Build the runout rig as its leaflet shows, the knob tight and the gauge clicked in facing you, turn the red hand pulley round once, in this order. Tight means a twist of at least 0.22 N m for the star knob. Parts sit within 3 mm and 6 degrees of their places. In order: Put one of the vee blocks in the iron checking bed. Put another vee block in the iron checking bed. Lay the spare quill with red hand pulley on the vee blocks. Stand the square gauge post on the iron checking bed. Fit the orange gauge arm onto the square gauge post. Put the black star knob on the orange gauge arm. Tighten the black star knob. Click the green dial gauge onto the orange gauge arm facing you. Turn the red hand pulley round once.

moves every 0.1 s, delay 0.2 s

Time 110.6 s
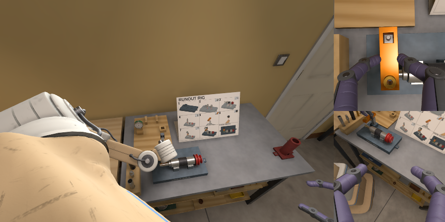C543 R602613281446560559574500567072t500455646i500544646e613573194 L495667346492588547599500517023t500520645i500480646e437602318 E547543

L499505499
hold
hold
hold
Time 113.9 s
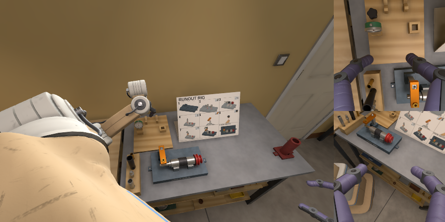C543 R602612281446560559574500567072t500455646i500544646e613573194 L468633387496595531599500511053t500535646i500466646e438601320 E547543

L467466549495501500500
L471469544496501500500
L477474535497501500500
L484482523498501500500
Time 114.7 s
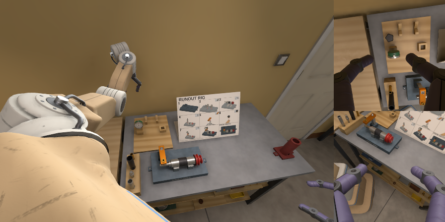C544 R602612280446560559574500567072t500455646i500544646e613573194 L450615416498598518600500507053t500535646i500466646e451578343 E547543

L500498498
hold
L500498497
hold
L500497497
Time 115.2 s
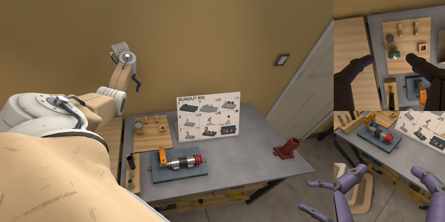C544 R601612281446560559574500567072t500455646i500544646e613573194 L450615416498598519600500507053t500535646i500466646e451578343 E547543

hold
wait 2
R499500498 L500500498
R499504498e500503503 L500504498e503502502
R499510498e500510503 L500510497e503509502
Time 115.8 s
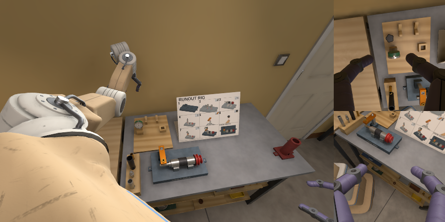C544 R601612281446560559574500567072t500455646i500544646e613573194 L450615416498598519600501507053t500535646i500466646e451578343 E547543

R500516498e500517503 L500516497e502516502
R500521498e500520503 L500521498e503521501
R499526498e500522503 L500525498e504523500
R499526498e499522502 L500525498e504523500
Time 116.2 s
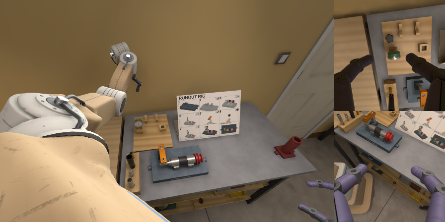C543 R602613281446560559574500567072t500455646i500544646e613573194 L450615416498598519600500508053t500535646i500466646e451578344 E547543

R499523498e500521503 L500522498e503521501
R500521498e500521503 L500520498e502521501
R500523498e500522503 L500522498e502522501
R499522498e500522503 L500522498e502522501
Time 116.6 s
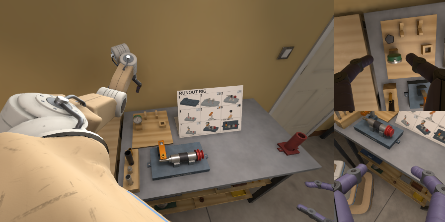C544 R601614281446560559574500567072t500455646i500544646e612573194 L450616416498598519600500507053t500535646i500466646e452578343 E547543

R499521498e500521502 L500521498e502521501
R499521498e500521502 L500520498e502521501
R500521498e500521503 L500519497e502521501
R499520498e500521503 L499519498e502521501
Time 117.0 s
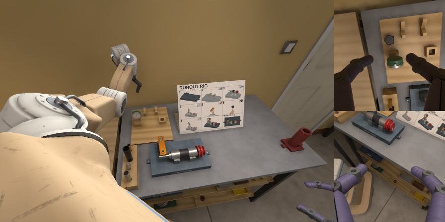C544 R601614281446560559574500567072t500455646i500544646e612575194 L450617416498598519600500508053t500535646i500466646e452580343 E547543

R499521498e500521503 L499521498e502521501
R499520498e500520502 L500520498e503521501
R500519498e501520502 L501519498e502520501
R500519498e501520502 L500518498e502520502
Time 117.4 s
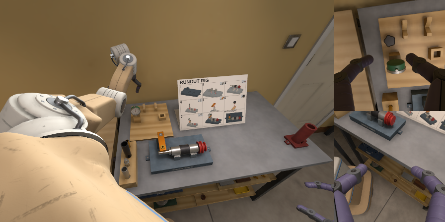C544 R601614280446560559574500567072t500455646i500544646e612574194 L449617416498598519600500507053t500535646i500466646e451579343 E547543

R499518498e501521503 L500518498e501521502
R499513498e501518503 L500513498e500518502
R499507498e501511503 L500507498e501511502
hold
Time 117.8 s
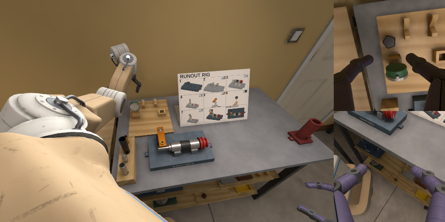C544 R601614280446560559574500567072t500455646i500544646e612574193 L449616415498598519600501507053t500535646i500466646e451578343 E547543

L499498498
hold
hold
hold
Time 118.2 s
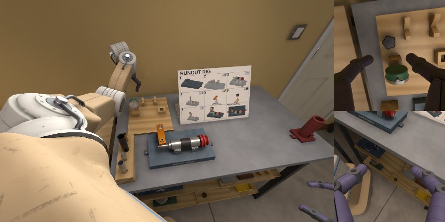C544 R601612280446560559574500567072t500455646i500544646e613573193 L449614415498598519600500507053t500535646i500466646e451578343 E547543

L501507496
L501516494500501499500
L501525496
L501528498
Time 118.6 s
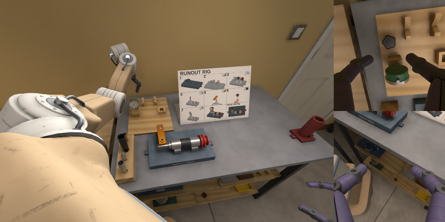C544 R601612280446560559574500567072t500455646i500544646e613573193 L450617415498598519600500507053t500535646i500466646e451579343 E547543

L501526500
L500521500
L500510500
hold
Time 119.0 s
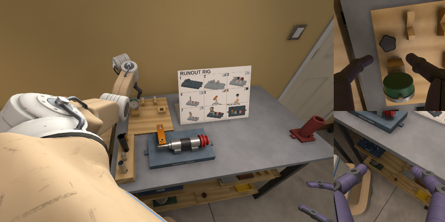C544 R601612280446560559574500567072t500455646i500544646e612573193 L450628415499598519600499506053t500535646i500466646e454582341 E547543

hold
hold
L498510500
L497521503500500501500
L497525504t500495500i500508499
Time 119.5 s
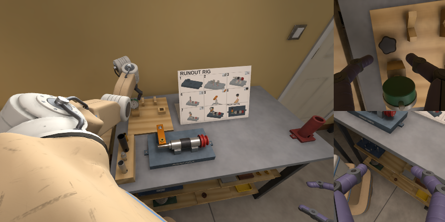C544 R601612280446560559574500567072t500455646i500544646e613573193 L450630415499598519600500507053t500535646i500466646e455583341 E547543

L498523504t500497500i500503500
L498521503t500492499i500511498
L499517502t500500501i500498500
L500509501t500501501i500497501
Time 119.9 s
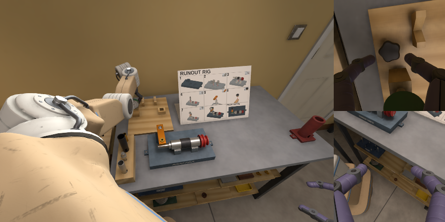C544 R601612280446560559574500567072t500455646i500544646e612573193 L449640417498598518600500507045t500532646i500470646e458581342 E547543

L500502499i500495501
Lt500501500
Lt500494499i500505500
Li500505500
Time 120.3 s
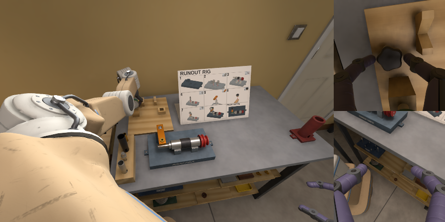C544 R601612280446560559574500567072t500455646i500544646e612573193 L449645418498598518600500507045t500531647i500470646e458580342 E547543

Lt500494500
Lt500495500i500505500
L500498498t500501500i500505500
Lt500495498i500509498
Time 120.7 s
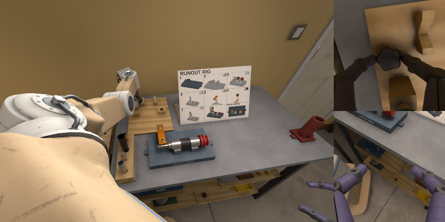C544 R601612280446560559574500567072t500455646i500544646e612573193 L448645418498598519600500507037t500526646i500473646e458580342 E547543

Lt500483494i500524491
Lt500472488i500536482
Lt500471487i500539480
Lt500471487i500540480
hold
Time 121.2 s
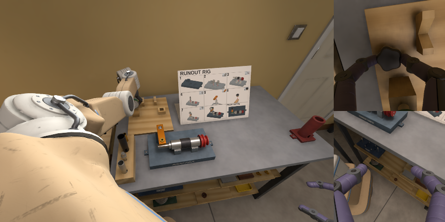C544 R601612280446560559574500567072t500455646i500544646e612573193 L448645418498598519600500507031t500524645i500476646e458580342 E547543

hold
L500487498
L500475498
L500464498
L500460498
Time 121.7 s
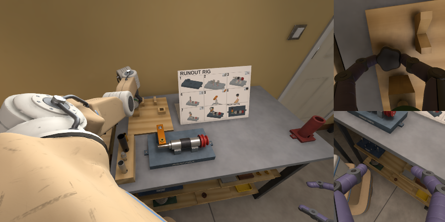C544 R601612280446560559574500567072t500455646i500544646e612573193 L449644418498598519600500507031t500523645i500476646e458580342 E547543

L500462498500499500500
L500469497
L499481498
hold
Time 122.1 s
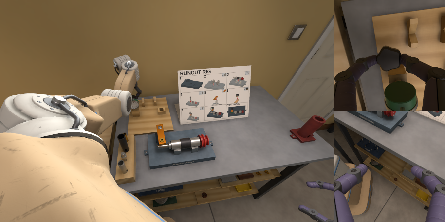C544 R601612280446560559574500567072t500455646i500544646e612573193 L449628418498598520600501507031t500523645i500476646e456579343 E547543

L500497498
hold
hold
R500496498e500495503 L499495498e501496501
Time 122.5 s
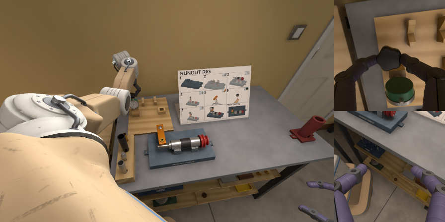C544 R601612280446560559574500567072t500455646i500544646e612573193 L449625418498598519600500507031t500523645i500476646e455578344 E547543

R500490499e500489503 L499489498e502490501
R499483499e500482503 L500483498e502482501
R499478498e500478503 L500477498e503476501
R499474498e500475503 L500473498e502473502
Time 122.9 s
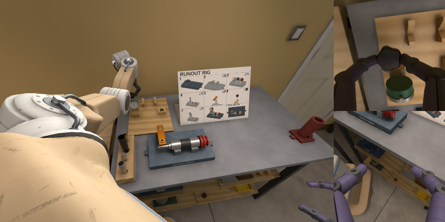C544 R601612280446560559574500567072t500455646i500544646e613574193 L449625418498598519600500507031t500523645i500476646e455578344 E547543

R499471498e501474503 L500469498e501472502
R499472498e500474503 L500472498e502473502
R500476498e500476503 L500476498e503474501
R500477498e500476503 L500477498e503475501
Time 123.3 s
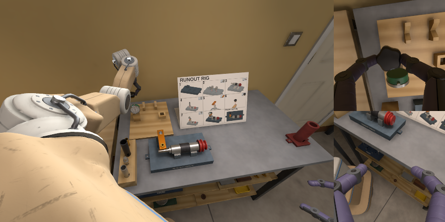C544 R601611280446560559574500567072t500455646i500544646e613574193 L449623419498598519600500507031t500523645i500476646e455578344 E547543

R499477498e500476503 L500476498e502475501
R499477498e500476503 L500476497e502475501
R499476498e500476503 L499475497e503475501
R499476498e500476503 L500476497e503475502
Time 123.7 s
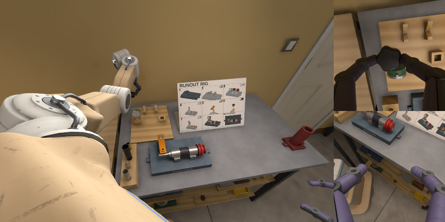C544 R601611280446560559574500567072t500455646i500544646e613574194 L449623419498598519600500507031t500523645i500476646e456577344 E547543

R499477498e500476503 L500476498e503475502
R500477498e500476503 L500476498e503475501
R500477498e500476503 L500476498e502475501
R499477498e500476503 L500476498e503475501
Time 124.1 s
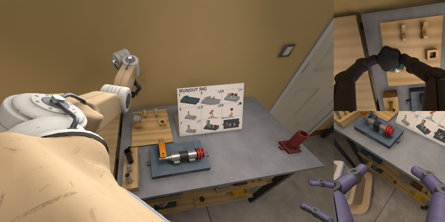C544 R601611280446560559574500567072t500455646i500544646e613574194 L449623419498598519600500507031t500523645i500476646e456577345 E547543

R499477498e500476503 L500475498e503474501
R499477498e500476503 L500476497e503475502
R499479498e500477503 L500478497e504475501
R499484498e499479503 L500484497e505477501
